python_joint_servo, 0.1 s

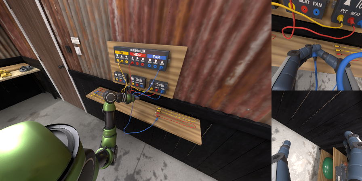R joints 6 -40 132 18 -63 27, 383 -244 738, 85 -24 -47, 23 -63 74, 126, tips 0 -75 146, 12 74 147, -12 74 147. L joints 25 21 130 61 -99 90, 606 302 1065, 84 -1 -55, 5 -99 9, 0, tips 0 6 142, 12 2 142, -12 -13 147. Torso joints 491. Base. Head 27 34. Camera 110 41 1515, 73 38 -57, 46 -89 0
right.servo_j([0.108, -0.705, 2.304, 0.311, -1.099, 0.475])
right.gripper.move(0.126)
right.move_thumb(0.000, -0.075, 0.146)
right.move_index(0.012, 0.074, 0.147)
right.move_middle(-0.012, 0.074, 0.147)
left.servo_j([0.430, 0.375, 2.274, 1.073, -1.727, 1.575])
left.gripper.move(0.000)
left.move_thumb(0.000, 0.006, 0.142)
left.move_index(0.012, 0.002, 0.142)
left.move_middle(-0.012, -0.013, 0.147)
torso.move(0.491)
base.move(0.000, 0.000, 0.000)
head.move(0.478, 0.600)

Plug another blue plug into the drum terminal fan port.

left.servo_j([0.477, 0.606, 2.032, 1.270, -1.822, 1.582])
left.move_thumb(0.000, -0.017, 0.128)
left.move_index(0.012, 0.014, 0.135)
left.move_middle(-0.012, 0.013, 0.134)
